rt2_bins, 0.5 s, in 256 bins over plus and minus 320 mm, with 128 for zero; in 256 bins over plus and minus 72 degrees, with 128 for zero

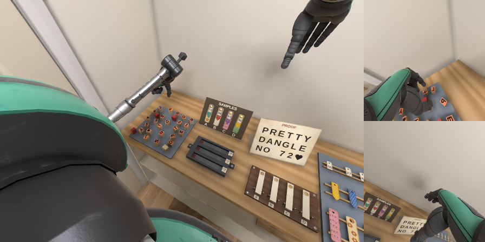R 552 52 1225, 0 0 -100, 100 0 0, 96, tips 15 -12 123, 21 106 124, 4 106 125, -13 107 122, -28 104 102. L 482 478 962, 19 2 -98, 10 -100 0, 24, tips 15 -20 124, 15 -74 126, 6 -44 75, -10 -40 66, -21 -39 60. Base. Head 37 46. Camera 83 49 1390, 52 42 -74, 60 -80 -3

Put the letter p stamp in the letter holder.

0 128 128 128 128 128 128 0 128 128 128 128 128 128 128 128 128 128 128 128 128 128 128 140 126 103 129 123 173 191 128 128 128 128 128 128 128 128 128 128 128 128 128 128 128 128 128 128 128 128
